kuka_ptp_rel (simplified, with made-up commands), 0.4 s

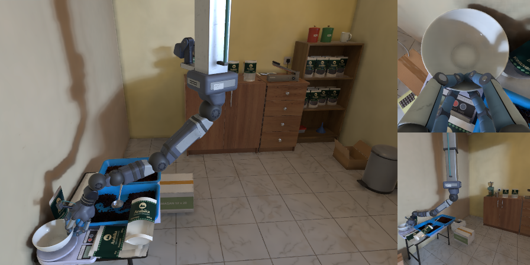R joints -88 48 47 1 -61 135, 32 680 85, 3 55 -83, 67 -63 -39, 8, tips 0 -9 146, 10 1 146, -2 14 144, -15 1 145. Torso joints 64. Base. Camera -908 630 912, 77 -48 -42, -53 -85 0

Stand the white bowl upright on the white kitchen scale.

PTP_REL {A1 -0.04, A2 -1.28, A3 6.25, A4 0.25, A5 -4.95, A6 -0.24}
GRIP(48.1)
SET_thumb({thumb_x 0.0, thumb_y -20.0, thumb_z 0.9})
SET_index({index_x 18.0, index_y -0.7, index_z -0.2})
SET_middle({middle_x 1.2, middle_y 16.1, middle_z 2.1})
SET_ring({ring_x -15.1, ring_y -1.0, ring_z 1.5})
